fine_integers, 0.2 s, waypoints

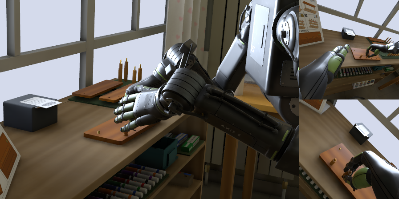R 404 -101 49, 6 4 -100, 99 -9 6, 4, tips 15 38 124, 24 58 125, 6 56 125, -10 43 56, -22 42 51. L 336 203 157, -34 -75 -57, -93 37 7, 30, tips 56 -104 75, 26 -144 96, 5 -154 102, -17 -144 97, -39 -121 88. Base. Camera 372 1247 469, 0 -97 -26, -100 -1 6
40428,-10148,4879,23132,21086,1198,374,1492,3837,12404,2427,5777,12504,617,5645,12510,-1005,4252,5615,-2186,4185,5125,33645,20287,15737,12902,-18347,5911,2980,5558,-10384,7452,2645,-14377,9640,475,-15353,10223,-1724,-14444,9717,-3934,-12060,8823,0,0,0

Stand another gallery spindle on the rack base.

40387,-10117,4512,23197,21138,1176,0,1673,4828,12058,2271,5113,12258,595,5282,12329,-1054,4205,5662,-2131,4117,5150,33645,20296,15737,12911,-18366,5908,2946,5566,-10376,7502,2643,-14285,9687,484,-15362,10212,-1716,-14448,9711,-3986,-12297,8497,-2,6,1
